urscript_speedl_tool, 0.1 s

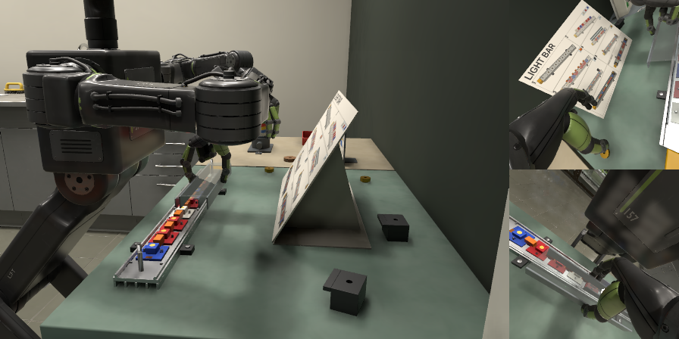R -105 267 874, 1 100 0, -99 1 12, 53, tips 15 13 124, 24 81 126, 6 81 126, -10 42 56, -22 42 51. L 16 224 1176, 0 100 0, -68 0 74, 71, tips 14 -4 124, 24 -90 125, 6 -90 126, -10 -40 66, -21 -39 59. Base. Camera 368, 0 28 96, 100 0 0

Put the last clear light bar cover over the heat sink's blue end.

speedl(in_tool([0.226, 0.096, -0.002, 0.00, 0.00, 0.00]), a=5) # right
rq_move(153) # right
set_thumb([0.000, 0.000, 0.000]) # right
set_index([0.000, 0.000, 0.000]) # right
set_middle([0.000, 0.000, 0.000]) # right
set_ring([0.000, 0.000, 0.000]) # right
set_little([0.000, 0.000, 0.000]) # right
speedl(in_tool([0.000, 0.000, 0.000, 0.00, 0.00, 0.00]), a=5) # left
rq_move(67) # left
set_thumb([0.000, 0.000, 0.000]) # left
set_index([0.000, 0.000, 0.000]) # left
set_middle([0.000, 0.000, 0.000]) # left
set_ring([0.000, 0.000, 0.000]) # left
set_little([0.000, 0.000, 0.000]) # left
set_base([0.000, 0.000, 0.00])
